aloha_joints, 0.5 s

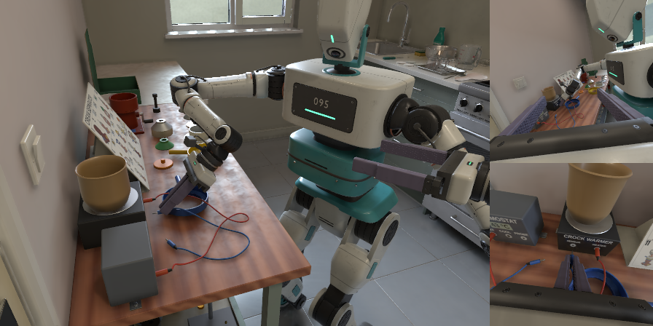R joints 87 38 -100 119 -141 93 107, 538 -201 52, 65 -28 -71, -40 -92 0, 8. L joints 10 50 34 113 -41 90 -45, 332 255 319, 12 -99 -7, -99 -12 -9, 128. Torso joints 298. Base. Camera 911 507 616, -61 -64 -48, -73 68 1
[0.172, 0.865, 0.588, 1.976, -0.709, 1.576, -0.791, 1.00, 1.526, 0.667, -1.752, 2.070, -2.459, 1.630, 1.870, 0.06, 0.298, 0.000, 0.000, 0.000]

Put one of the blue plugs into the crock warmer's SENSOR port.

[0.172, 0.865, 0.588, 1.976, -0.709, 1.576, -0.791, 1.00, 1.526, 0.676, -1.748, 2.020, -2.460, 1.588, 1.829, 0.00, 0.298, 0.000, 0.000, 0.000]
